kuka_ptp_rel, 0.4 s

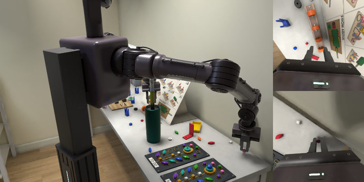R joints 81 75 -111 79 -48 5 81, 476 -504 834, 20 5 -98, 28 -96 1, 13. L joints 95 23 -111 94 -71 3 29, 476 77 924, 0 0 -100, 74 -67 0, 35. Torso joints 779. Base. Camera -490 -816 1460, 65 69 -33, 71 -70 -5

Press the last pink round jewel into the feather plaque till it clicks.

R: PTP_REL {A1 3.72, A2 10.90, A3 3.88, A4 22.03, A5 -7.56, A6 -8.90, A7 4.70}
R: GRIP(0.0)
L: PTP_REL {A1 -0.03, A2 -0.09, A3 -0.02, A4 -0.20, A5 0.01, A6 0.07, A7 -0.10}
